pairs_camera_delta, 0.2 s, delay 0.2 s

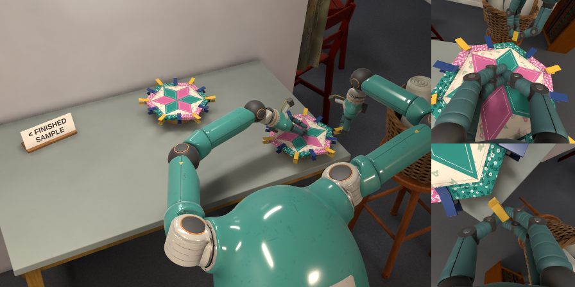R 449 -51 2057, -7 66 75, 30 -70 64, 0, tips 0 -9 146, 12 8 148, -12 3 145. L 296 -49 2014, 74 23 64, 46 52 -72, 0, tips 0 8 144, 12 -1 146, -12 0 144. Base. Camera 2182, 5 -74 -67

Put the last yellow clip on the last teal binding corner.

R: position x=-2 y=-4 z=+3 rotation rx=+0.7 ry=-0.5 rz=-0.2 thumb thumb_x=+0 thumb_y=+4 thumb_z=-2 index index_x=+0 index_y=-9 index_z=-4 middle middle_x=+0 middle_y=-1 middle_z=-1 | L: position x=-1 y=+13 z=+9 rotation rx=-0.8 ry=-0.6 rz=+1.1 grip=+1 thumb thumb_x=+0 thumb_y=-2 thumb_z=+0 index index_x=+0 index_y=+1 index_z=+0 middle middle_x=+0 middle_y=-3 middle_z=+2 | base forward=+0 left=+0 turn_left=+0.0
